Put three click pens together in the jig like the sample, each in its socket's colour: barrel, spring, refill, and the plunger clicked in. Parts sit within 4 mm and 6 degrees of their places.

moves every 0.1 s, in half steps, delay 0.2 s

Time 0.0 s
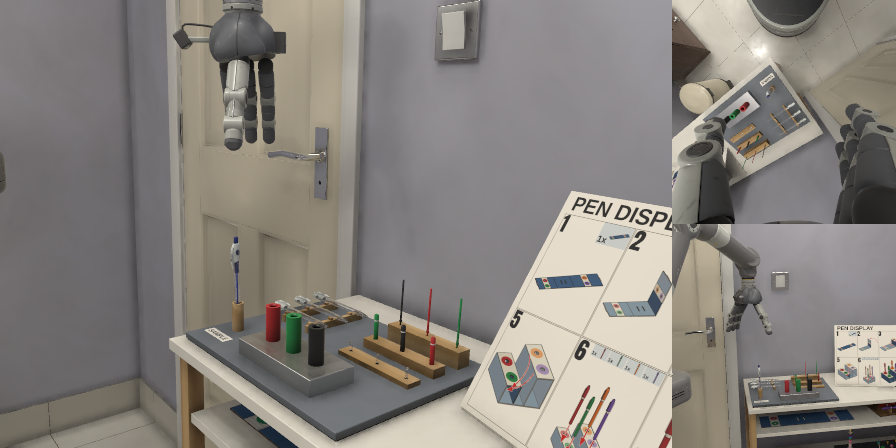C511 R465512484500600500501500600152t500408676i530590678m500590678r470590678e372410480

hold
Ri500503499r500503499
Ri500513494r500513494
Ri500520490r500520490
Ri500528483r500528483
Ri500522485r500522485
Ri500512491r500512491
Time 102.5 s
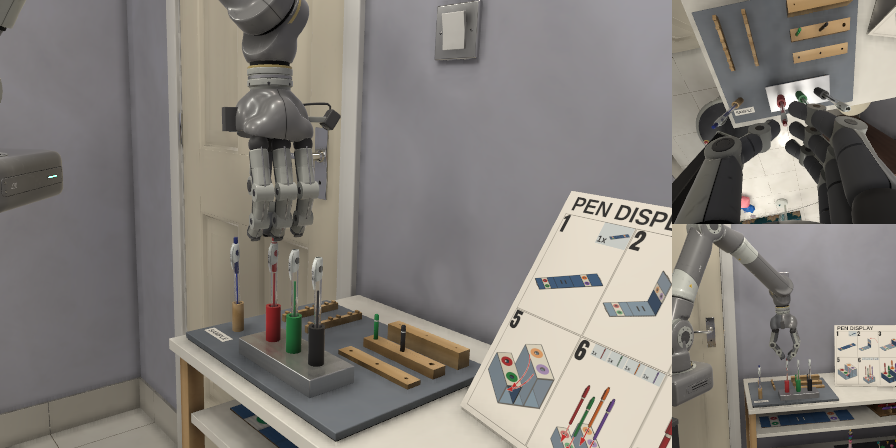C511 R480539449502600497543497410012t500482677i530515677m500518679r470515678e403413481

Ri500501500
hold
hold
R500502500t500505500i500495500m500494500r500495500
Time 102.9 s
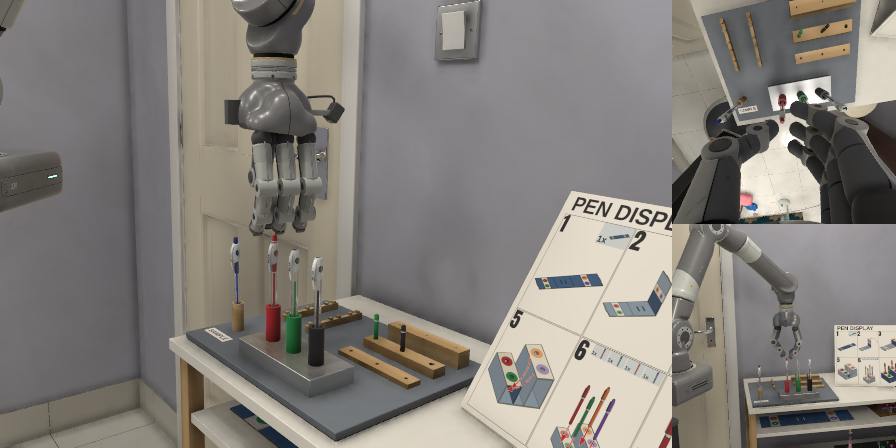C511 R480537448501600500543499410013t500481676i530517678m500518678r470517678e403414480

R501504502500498500500i500495500
R501504502i500495500m500494500r500495500
R498504501t500505500i500495500m500494500r500495500
R498504501t500505500i500495500m500494500r500495500
R500504500t500505500i500495500r500495500
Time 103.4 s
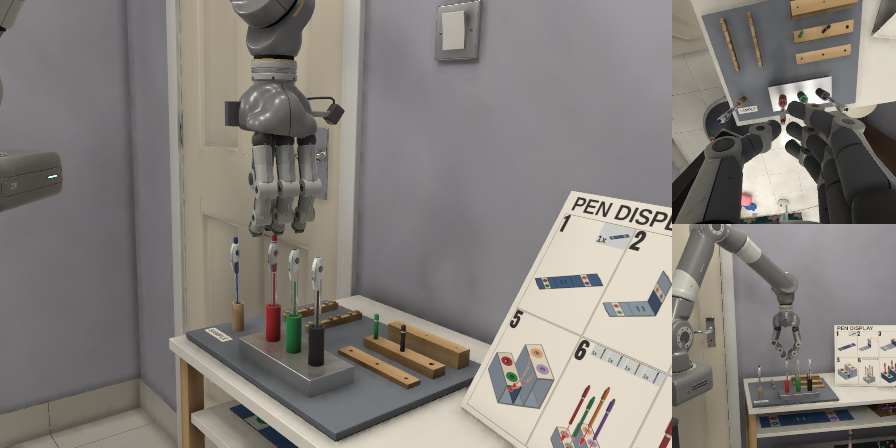C511 R480538449501600500544500410003t500485676i530512678m500512678r470512678e404414480

R500504500t500501500i500499500m500498499r500499500
R500506500t500503498i500498499m500496498r500498499
R500506500t500504498
R500508500t500504499
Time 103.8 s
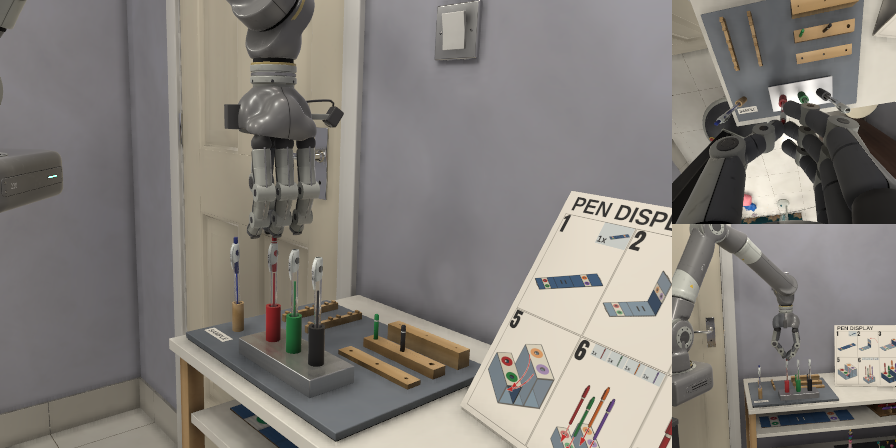C511 R480539449501600500544500410000t500488676i530508678m500509679r470508678e404414480

R501510502i500499500r500499500
R498510501t500504499i500498500m500496499r500498500
R498512501
R500514500
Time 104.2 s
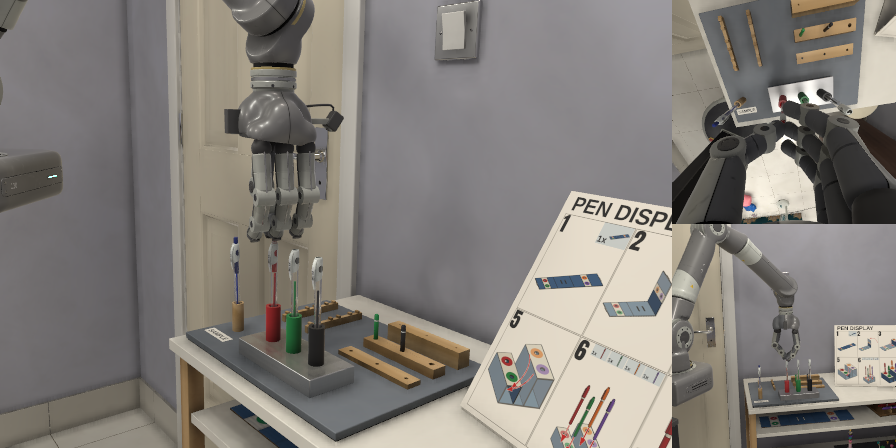C511 R480540449501600500544499410000t500490675i530506677m500507678r470507677e405415480

hold
hold
R498506501
R498498501
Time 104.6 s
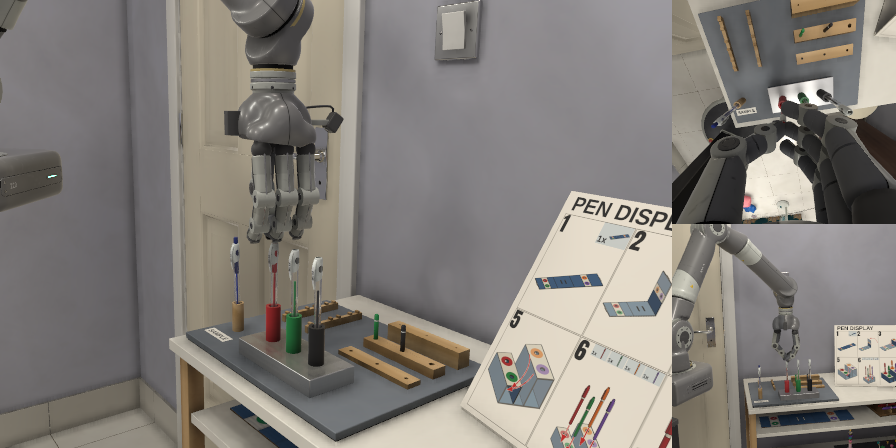C511 R480541449501600500544499410000t500491675i530505677m500508678r470505677e405415480

R501490497
R502484495m500495499
R502482495t500503499m500496499
R502484495t500504499i500499500m500496498r500499500
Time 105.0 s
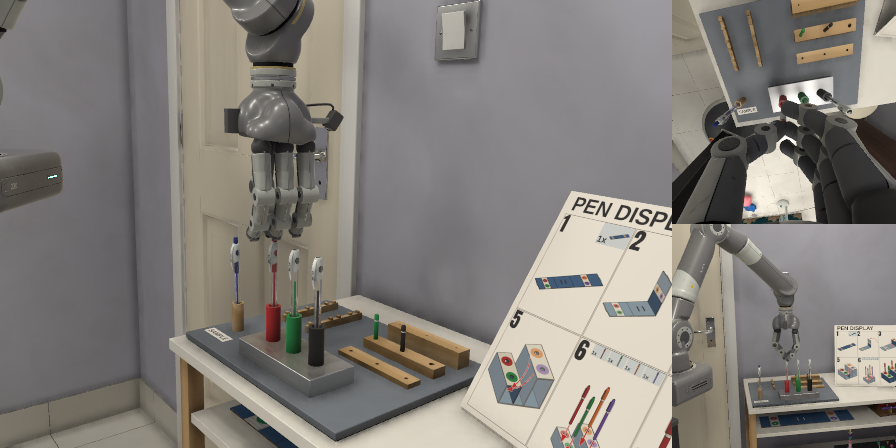C511 R480539448501600500544500410000t500491675i530505677m500508679r470505677e404414480

Rt500505498
R501498497r500499499
Rm500494497
Rt500506497i500499499m500493497r500499499
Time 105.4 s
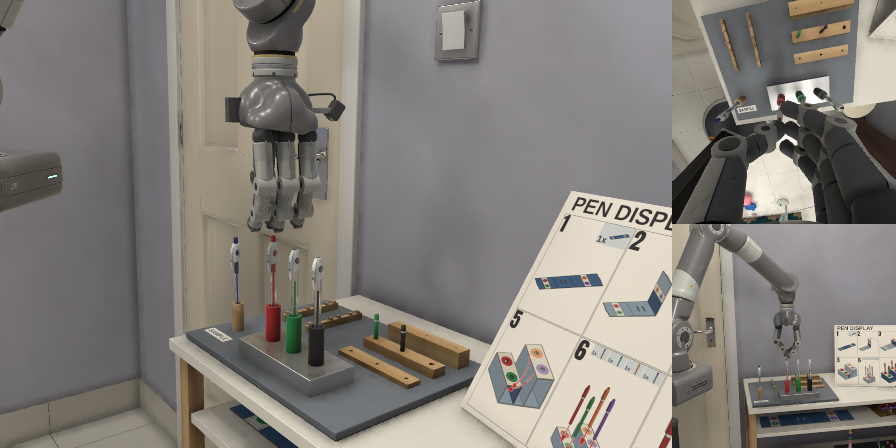C511 R481536448501600500544499410000t500491675i530504677m500510679r470505677e404414480

Rt500505498
Rt500501499i500501500m500495498r500501501
Rm500496498
hold
R501498502t500501499r500501500
R503488503500496500500t500498500i500504501m500499499r500504500
R511480504500488500500t500492500i500510501m500505499r500509500
R523486507499472498500t500489501i500513501m500509500r500512501
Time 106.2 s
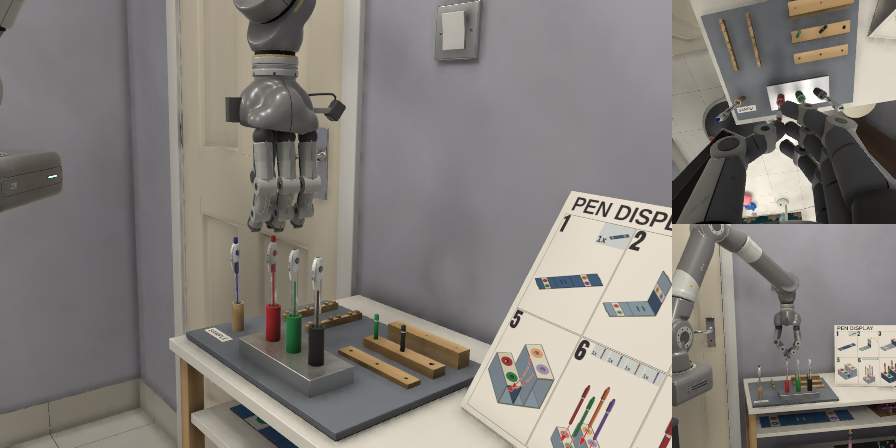C511 R481536448501600500544500410000t500490675i530505677m500510679r470505677e403414480

R536498512498456496500m500509500r500510501
R541504514498448495500i500506500m500506500
R545504517498444495500
R545502517498444495500m500500499
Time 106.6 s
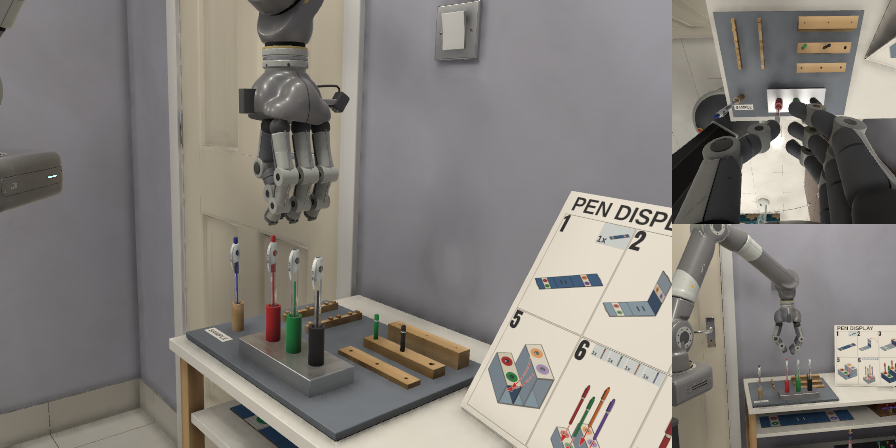C511 R487534450503600499565498424014t500480676i530517678m500518679r470517678e405415479

R544504516498444495500
R543508514498442495500
R541512513498442495500
R538518512499444494500
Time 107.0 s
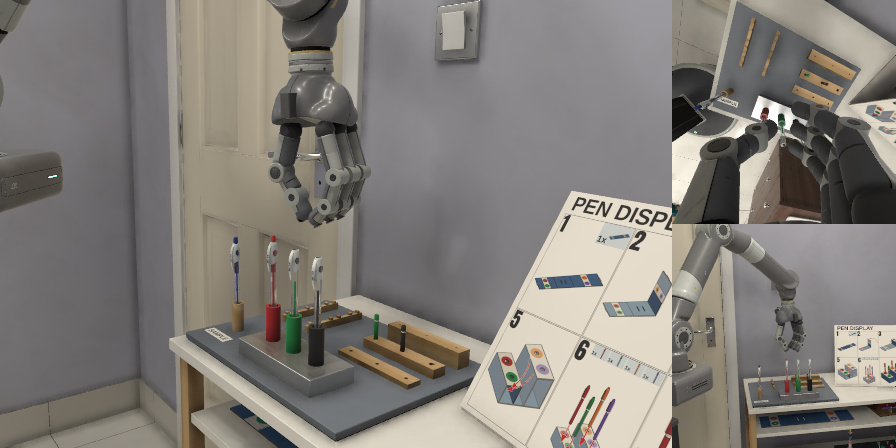C511 R497535453507600500591494459016t500479676i530518678m500518678r470518678e410418476

R537526510499446494500
R539546509498454495500
R544564511498464496500
R541578508498470496500
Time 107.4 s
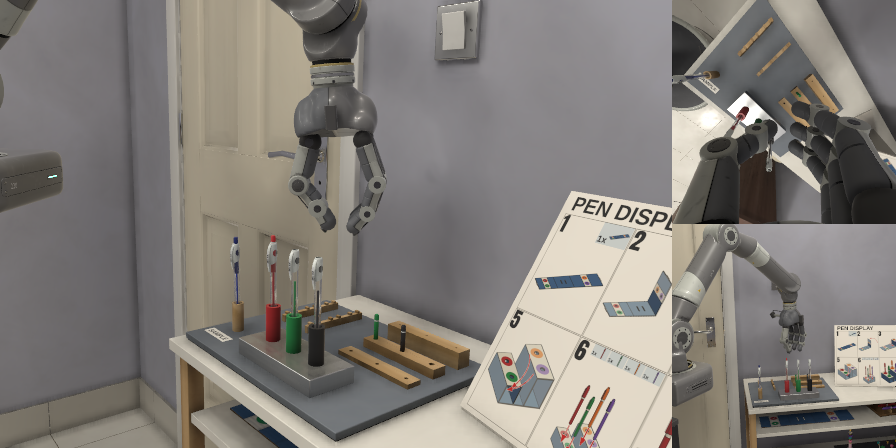C511 R505540456510599502599490500016t500479676i530518678m500518678r470518678e416423472

R532582503500472496500
R527580501500474496500
R524574500498476496500
R518558501498482496500
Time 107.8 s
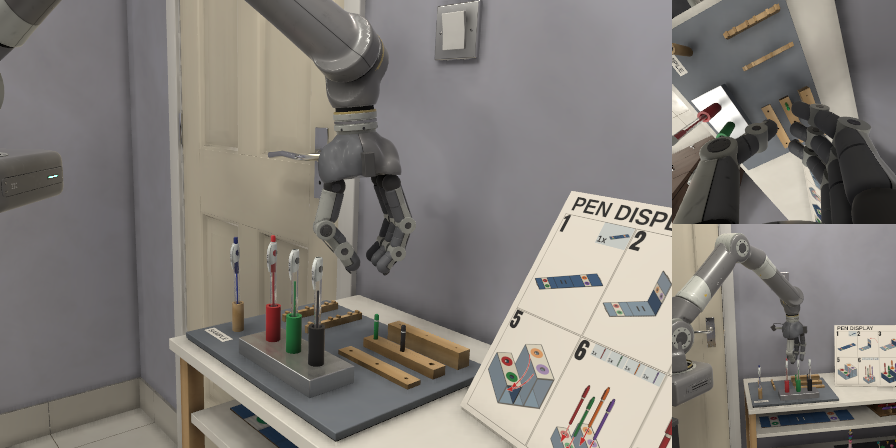C511 R514557457511599504597488523016t500479676i530518678m500518678r470518678e426434468

R509536500501490497500
R504516498501496497500
R502506499499498498500
hold
